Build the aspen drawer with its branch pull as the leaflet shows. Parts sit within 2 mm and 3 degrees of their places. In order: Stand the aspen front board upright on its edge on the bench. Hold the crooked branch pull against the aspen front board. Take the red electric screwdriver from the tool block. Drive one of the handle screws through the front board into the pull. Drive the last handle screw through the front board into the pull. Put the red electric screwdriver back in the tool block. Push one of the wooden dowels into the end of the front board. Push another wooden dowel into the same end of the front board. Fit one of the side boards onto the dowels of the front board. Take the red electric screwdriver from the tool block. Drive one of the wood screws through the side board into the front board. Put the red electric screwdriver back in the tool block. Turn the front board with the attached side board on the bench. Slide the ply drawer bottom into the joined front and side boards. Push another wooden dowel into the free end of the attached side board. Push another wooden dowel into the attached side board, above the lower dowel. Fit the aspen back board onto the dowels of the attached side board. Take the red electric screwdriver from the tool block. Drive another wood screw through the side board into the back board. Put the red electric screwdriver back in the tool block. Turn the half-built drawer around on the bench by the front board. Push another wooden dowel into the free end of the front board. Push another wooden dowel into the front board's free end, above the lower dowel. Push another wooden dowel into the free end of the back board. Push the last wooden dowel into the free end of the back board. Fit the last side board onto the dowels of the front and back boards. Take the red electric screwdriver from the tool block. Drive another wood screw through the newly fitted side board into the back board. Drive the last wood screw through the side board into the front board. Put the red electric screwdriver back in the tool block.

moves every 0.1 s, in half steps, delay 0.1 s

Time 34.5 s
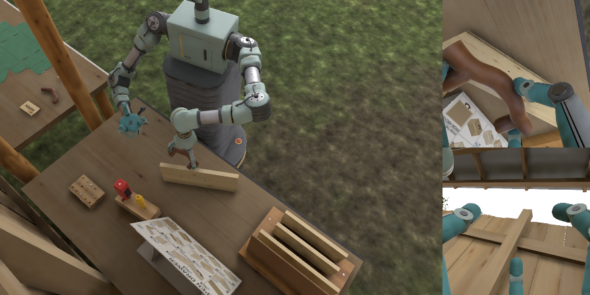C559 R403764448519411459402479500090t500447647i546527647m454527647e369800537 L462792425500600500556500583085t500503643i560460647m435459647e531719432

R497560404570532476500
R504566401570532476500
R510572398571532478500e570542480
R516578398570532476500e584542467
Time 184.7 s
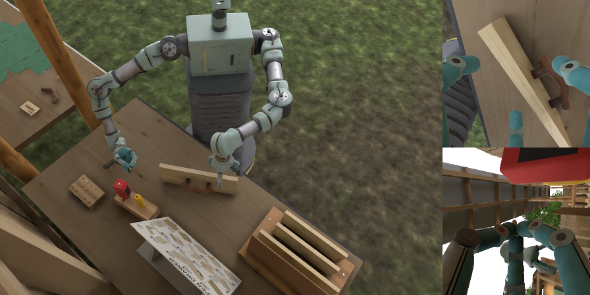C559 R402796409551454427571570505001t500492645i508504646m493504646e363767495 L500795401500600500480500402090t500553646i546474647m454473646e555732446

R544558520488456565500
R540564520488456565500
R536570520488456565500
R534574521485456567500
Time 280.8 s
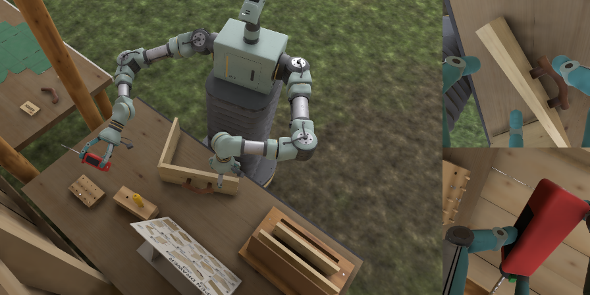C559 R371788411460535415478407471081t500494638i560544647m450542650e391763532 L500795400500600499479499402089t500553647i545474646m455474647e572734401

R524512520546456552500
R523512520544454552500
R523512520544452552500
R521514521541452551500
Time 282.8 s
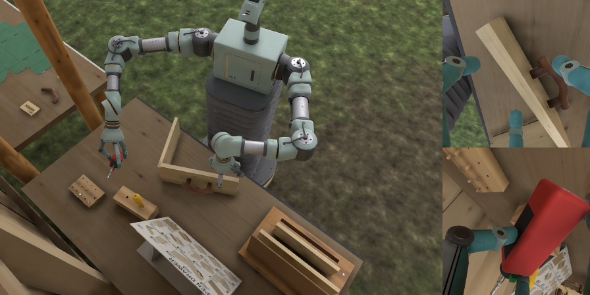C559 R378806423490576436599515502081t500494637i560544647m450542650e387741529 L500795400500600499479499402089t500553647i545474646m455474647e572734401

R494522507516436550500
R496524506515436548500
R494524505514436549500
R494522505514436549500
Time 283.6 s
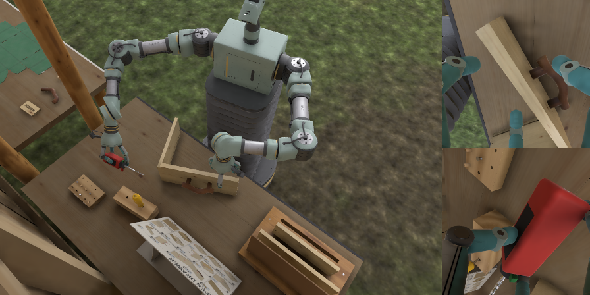C559 R375814424490581443559552563081t500494637i560544647m450542650e388743525 L500795400500600499479499402089t500553647i545474646m455474647e572734401

R507514501509450540500
R515510500506464528500
R523504498504478518500
R525500497
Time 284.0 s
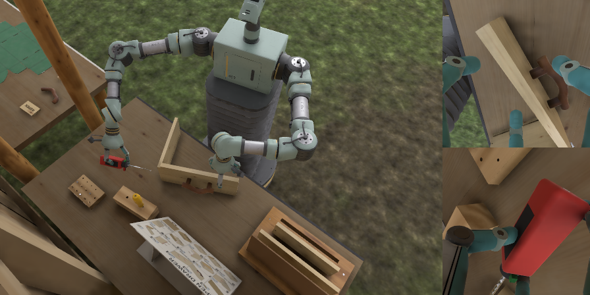C559 R375818424488582444527557577081t500494637i560544647m450542650e388743524 L500795400500600499479499402089t500553647i545474646m455474647e572734401

R523496498
R517496499
R511494499
hold
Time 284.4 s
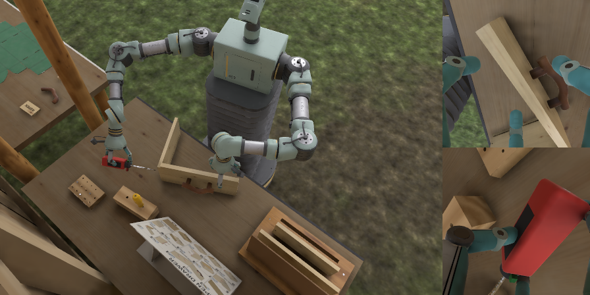C559 R378818424487582444521558579081t500494637i560544647m450542650e388744523 L500795400500600499479499402089t500553647i545474646m455474647e572734401

R505494502
hold
hold
hold
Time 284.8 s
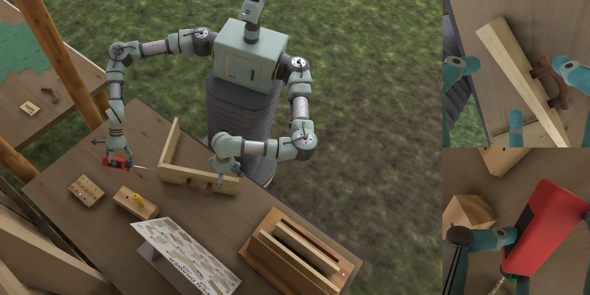C559 R378818424487582444521558579081t500494637i560544647m450542650e388744523 L500795400500600499479499402089t500553647i545474646m455474647e572734401

hold
L505498502
hold
hold
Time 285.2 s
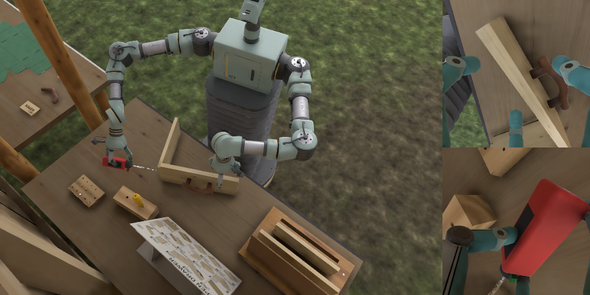C559 R379818424487582444521558579081t500494637i560544647m450542650e388744523 L500795400500600499479499402089t500553647i545474646m455474647e572734401

hold
L505510506t500496500i496503500m503502500
L505528511t500488500i489506500m510506500
L507558515502502499500m510506500
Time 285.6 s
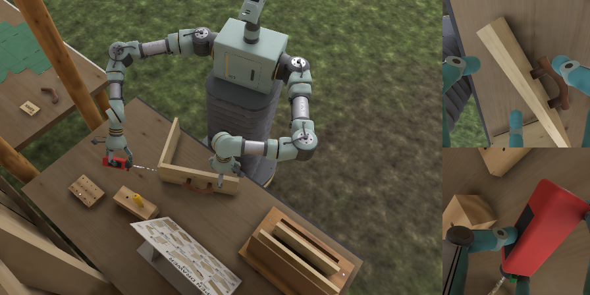C559 R378818424487582444521558579081t500494637i560544647m450542650e388744523 L501796400500600499479499402088t500552647i545474646m455474647e572734401

L505586515t500488500i490506500m510506500
L506610513t500487500i490506500m510506500
L503620507t500487500i490506500m511506500
L504612505t500487500i490506500m511506500
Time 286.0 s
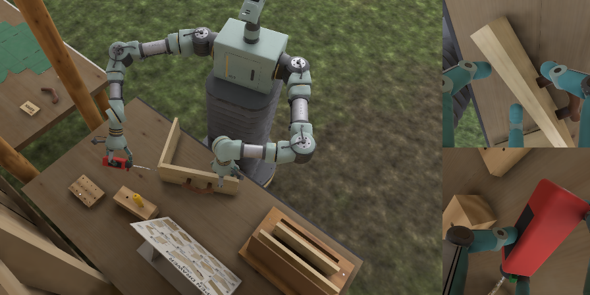C559 R378818424487582444521558579081t500494637i560544647m450542650e388744523 L501806402500600500478500402060t500537647i533481646m466480647e572741401

L503596503t500487500i490506500m511506500
L503570503t500487500i490506500m511506500
L503550503i490506500m511507500
L503534503t500498499i497502500m503502499
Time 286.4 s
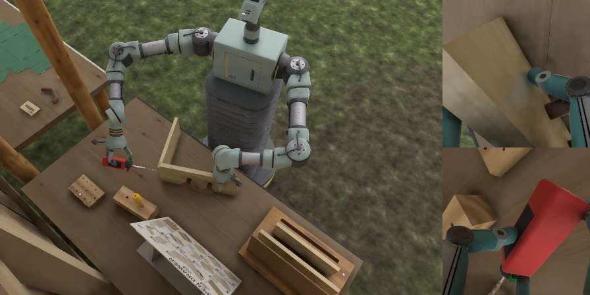C559 R378818424487582444521558579081t500494637i560544647m450542650e388744523 L501822402500600500478500402031t500522647i521488647m479487647e571751402

L503528503t500481489i480512487m520513486
L503526503t500465475i465522467m535522466
L503526503t500456462i458527450m541526450
L503528503i470526463m531526462
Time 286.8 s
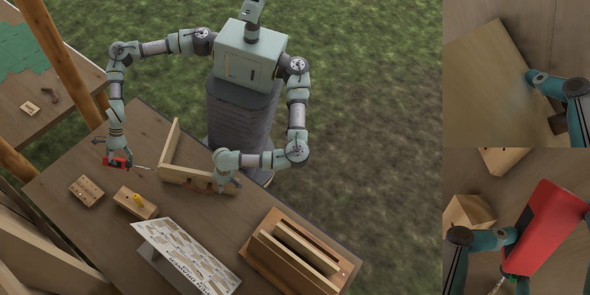C559 R379818424487581443521558579081t500494637i560544647m450542650e388744523 L501826402500600500478500402012t500519646i506490641m494490641e571754402

L503530503t500457464i467526459m534526458
Lt500457465
hold
hold
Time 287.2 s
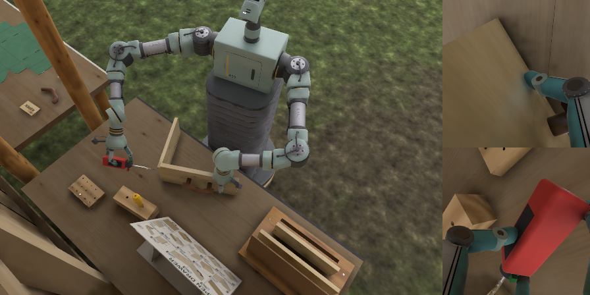C559 R379818424487581443521558579081t500494637i560544647m450542650e388744523 L501826402499600499478499402011t500518645i505489640m495489640e571754402

L506530504m533527458
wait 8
R504496498
R507496497
R511496495
R515494493
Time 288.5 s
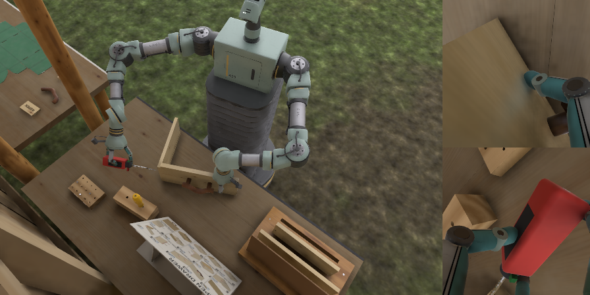C559 R379818424487581443521558579081t500494637i560544647m450542650e388744522 L501826402499600499478499402011t500518645i505489640m495489640e571754402

R516494492
R516494492
R515494493
R514496496
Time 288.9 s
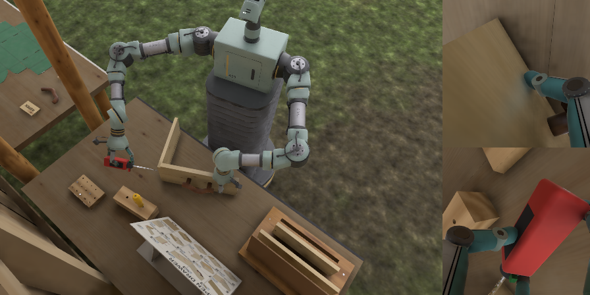C559 R381818423487581443521558579081t500494637i560544647m450542650e389744522 L501826402499600499478499402011t500518645i505489640m495489640e571754402

R512496497
R512496497
R512498497
R512496497
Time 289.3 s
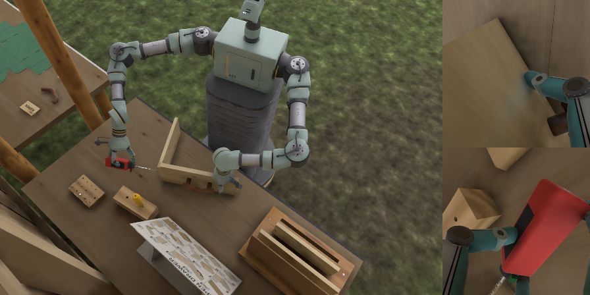C559 R382818422487581443521558579081t500494637i560544647m450542650e389744521 L501826402499600499478499402011t500518645i505489640m495489640e571754402

R513498499
R513496499
R514498498
R516498497
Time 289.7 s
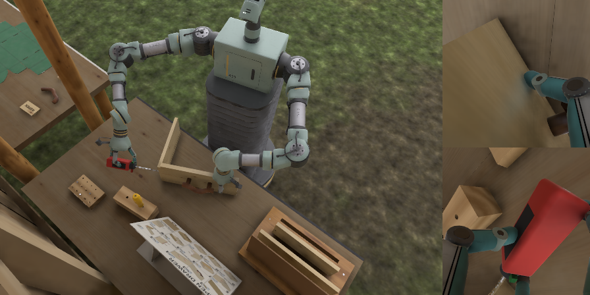C559 R384818422487581443521558579081t500494637i560544647m450542650e389744521 L501826402499600499478499402011t500518645i505489640m495489640e571754402

R516498497
hold
R510496498
hold
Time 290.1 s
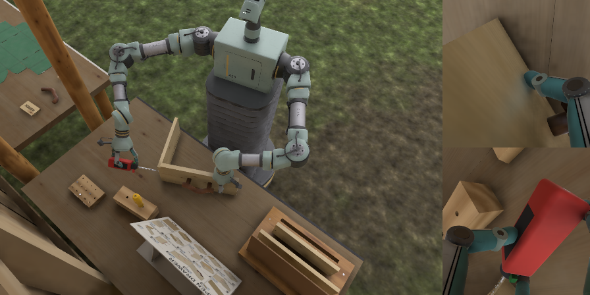C559 R386818422487581443521558579081t500494637i560544647m450542650e389744520 L501826402499600499478499402011t500518645i505489640m495489640e571754402

hold
hold
hold
hold
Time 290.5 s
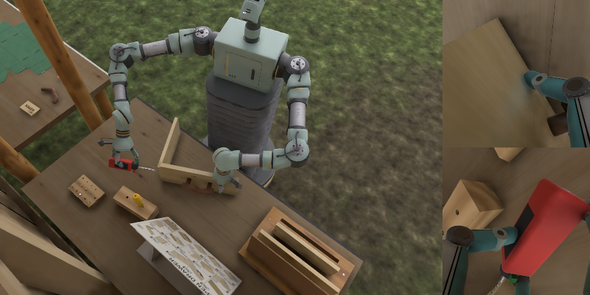C559 R386818422487581443521558579081t500494637i560544647m450542650e389744520 L501826402499600499478499402011t500518645i505489640m495489640e571754402

hold
R501500497
hold
hold
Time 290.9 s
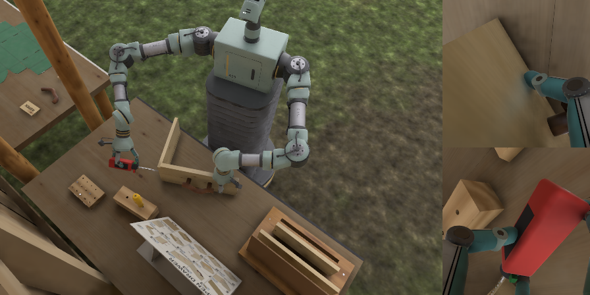C559 R386818422487581443521558579081t500494637i560544647m450542650e389744520 L501826402499600499478499402011t500518645i505489640m495489640e571754402

hold
hold
L504532505502500499500
R505496497
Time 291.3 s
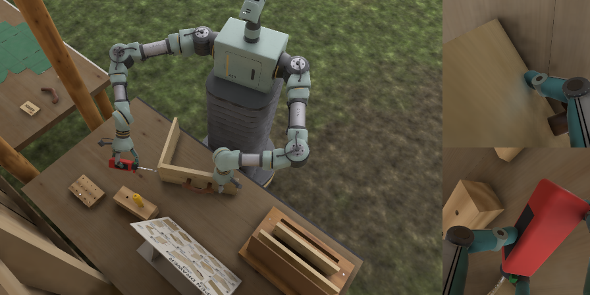C559 R386818421487581443521558579081t500494637i560544647m450542650e389745520 L501826402499600499478499402011t500518645i505489640m495490640e571754402

R510498498
R515498495
R520498495
R520498495
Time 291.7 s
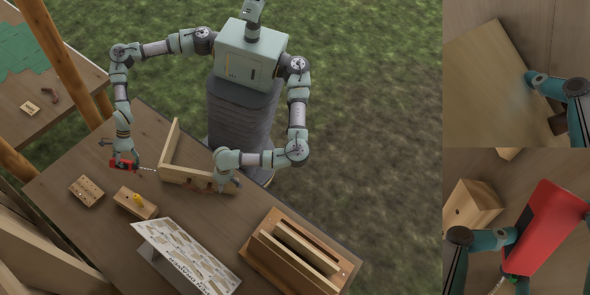C559 R387818421487581443521558579081t500494637i560544647m450542650e389745520 L501826403499600498479498402011t500518645i505489640m495490640e571754402

R523498494
R525498493
R527498492
R527498492
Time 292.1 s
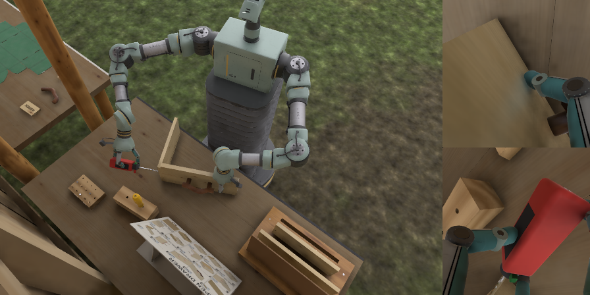C559 R387818421486581444521558579081t500494637i561544647m451542650e389745519 L501826403499600498479498402011t500518645i505489640m495490640e571754402

R527498492
R529498491
hold
hold
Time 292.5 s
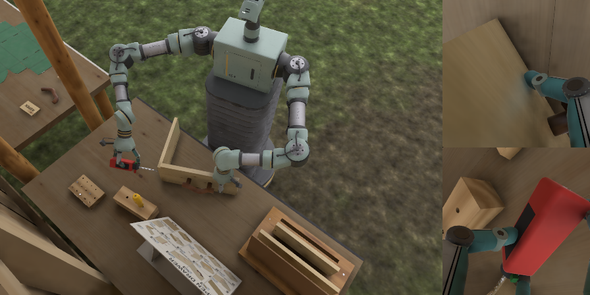C559 R388818421486581443521558578081t500495637i561544647m452543650e389745519 L501826403499600498479498402011t500518645i505489640m495490640e571754402

R529500491
R529500491
hold
hold
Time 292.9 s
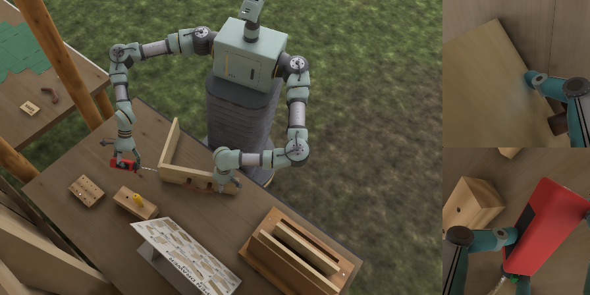C559 R388818421486581443521558578081t500495637i561544647m452543650e389745519 L501826403499600498479498402011t500518645i505489640m495490640e571754402

R529500491
hold
hold
hold
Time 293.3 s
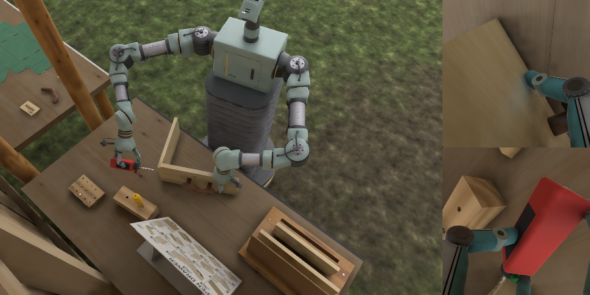C559 R389818421486581443521559578081t500495637i561544647m452543650e389745519 L501826403499600498479498402011t500518645i505489640m495490640e571754402

R530500493
hold
hold
R527502492
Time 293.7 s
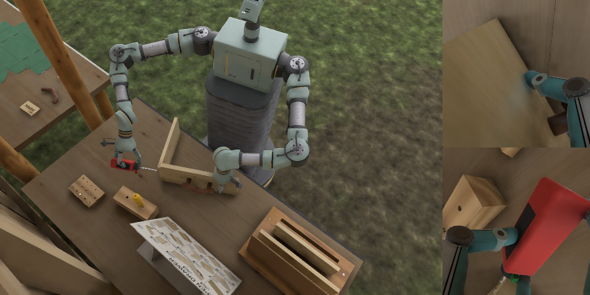C559 R389818421486581443521559578081t500495637i561544647m452543650e389745519 L501826403499600498479498402011t500518645i505489640m495490640e571754402

R527502492
hold
R527502492
hold
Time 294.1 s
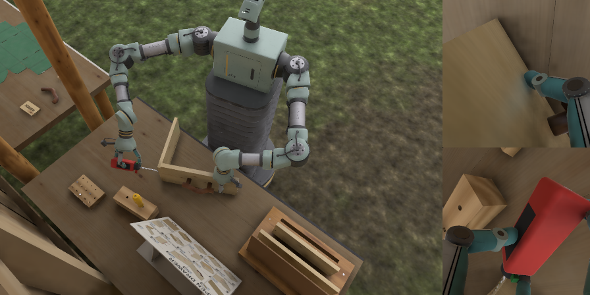C559 R389818421486581443521559578081t500495637i561544647m452543650e389745519 L501826403499600498479498402011t500518645i505489640m495490640e571754402

R528500494
R528500494
hold
R527502492
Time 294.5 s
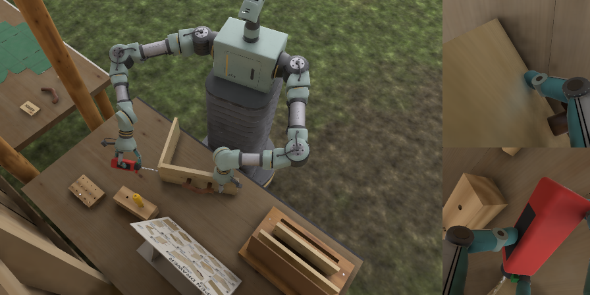C559 R390818421487581443521559578081t500495637i561544647m452543650e389745519 L501826403499600498479498402011t500518645i505489640m495490640e571754402

R529502491
hold
hold
hold
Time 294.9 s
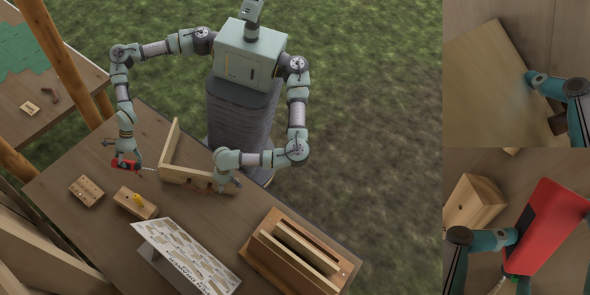C559 R390818421486581443521559578081t500495636i561544647m452543650e389745519 L501826403499600498479498402011t500518645i505489640m495490640e571754402

R528502494
R528502494
R528502494
hold
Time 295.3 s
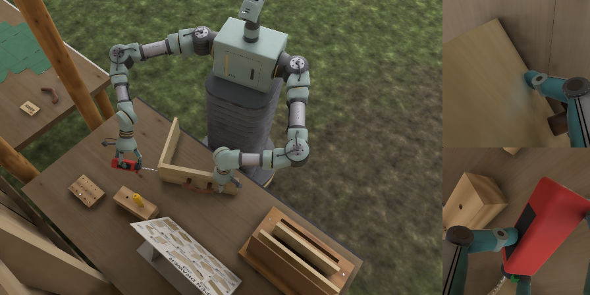C559 R390818421487581443521559578081t500495636i561544647m452543650e389745519 L501826403499600498479498402011t500518645i505489640m495490640e571754402

R530502493
hold
hold
hold
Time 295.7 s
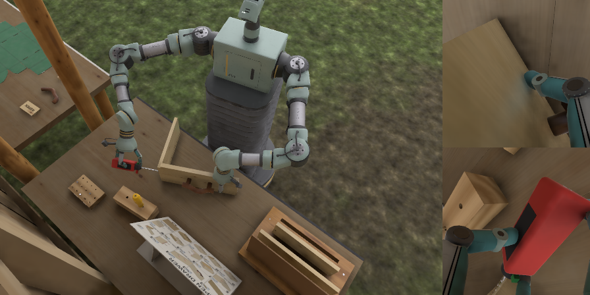C559 R390818421486581443522559578081t500495636i561544647m452543650e389745519 L501826403499600498479498402011t500518645i505489640m495490640e571754402

hold
hold
hold
R528502494
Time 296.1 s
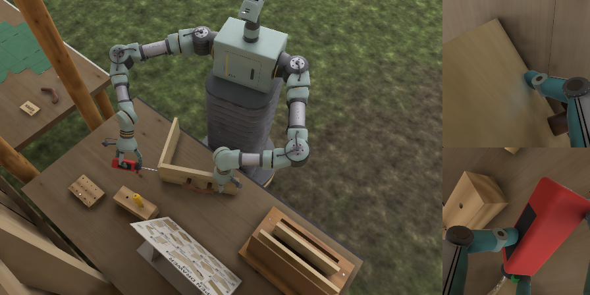C559 R391818421486581443522559578081t500495636i561545647m452543650e389745519 L501826402499600498479498402011t500518645i505489640m495490640e571754402

hold
R530502493
hold
hold
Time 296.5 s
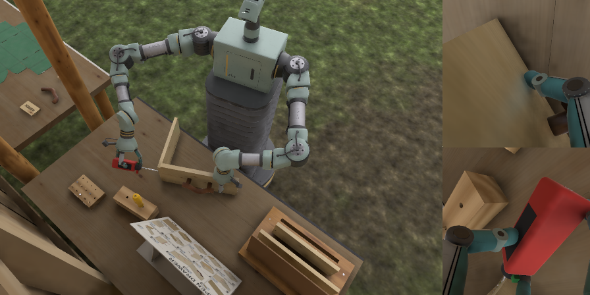C559 R391818420486581442522559578081t500495636i561545647m452543650e389745519 L501826402499600498479498402011t500518645i505489640m495490640e571754402

hold
hold
hold
R528502494
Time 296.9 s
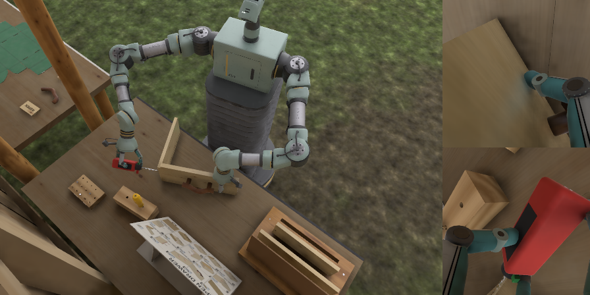C559 R391818420486581442522559578081t500495636i561545647m452543650e389745519 L501826402499600498479498402011t500518645i505489640m495490640e571754402

hold
R528502494
R530502493
hold
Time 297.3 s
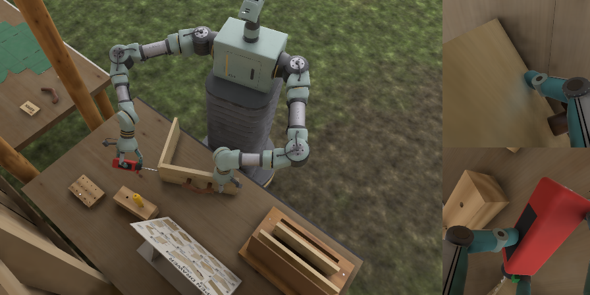C559 R391818420486581442522559578081t500496636i561545647m452543650e389745519 L501826402499600498479498402011t500518645i505489640m495490640e571754402

hold
hold
hold
L503530503
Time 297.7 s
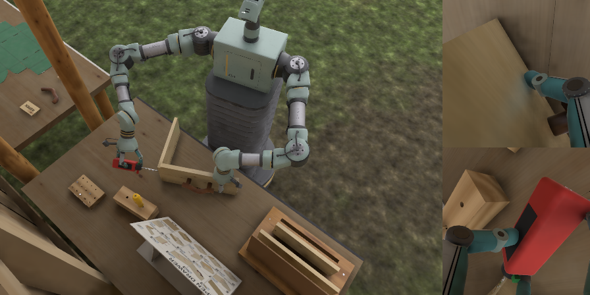C559 R391817420486581442522559578081t500496635i561545647m452543650e389745519 L501826402499600498479498402011t500518645i505489640m495490640e571754402

hold
R528502494
R530502493
hold
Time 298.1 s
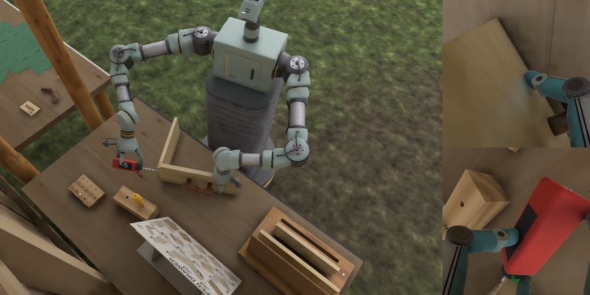C559 R391817420486581442522559578081t500496635i561545647m452543650e389745519 L501826402499600498479498402011t500518645i505489640m495490640e571754402

hold
hold
hold
hold
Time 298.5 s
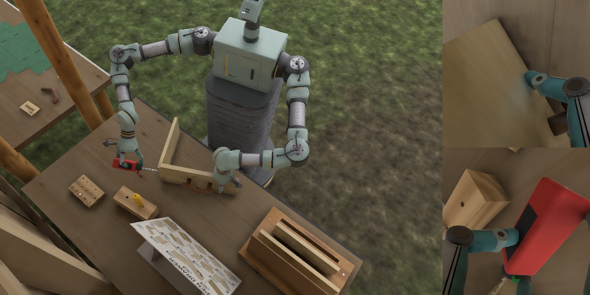C559 R392817420486581442521559578081t500496635i561545647m453543650e389745519 L501826402499600498479498402011t500518645i505489640m495490640e571754402

hold
hold
hold
hold
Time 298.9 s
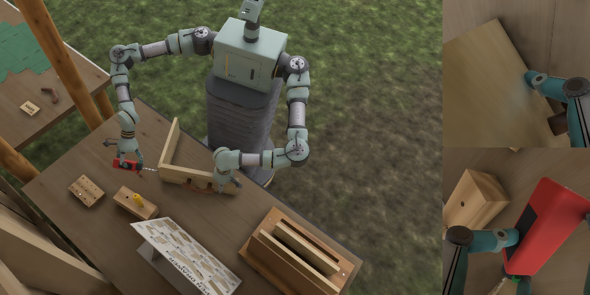C559 R392817420486580442521559578081t500496635i561545647m453544650e389745518 L501826402499600498479498402011t500518645i505489640m495490640e571754402

R531502495
hold
hold
R528504494
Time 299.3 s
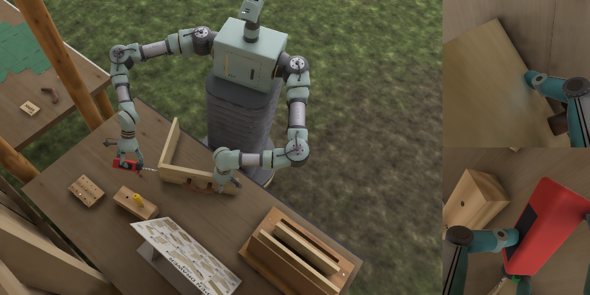C559 R392817420486580442521559578081t500496635i561545647m453543650e389745519 L501826402499600498479498402011t500518645i505489640m495490640e571754402

hold
R530504493
hold
hold
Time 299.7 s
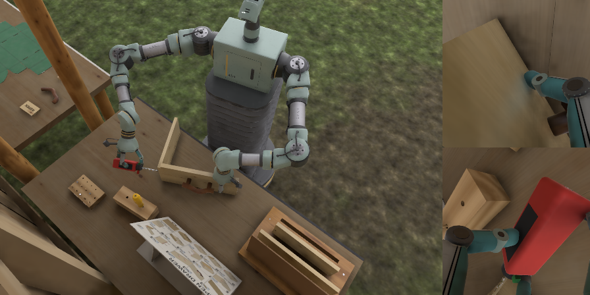C559 R392817420486580442521559578080t500496635i561546647m453544650e389745518 L501826402499600498479498402011t500518645i505489640m495489640e571754402

hold
hold
hold
R529502496
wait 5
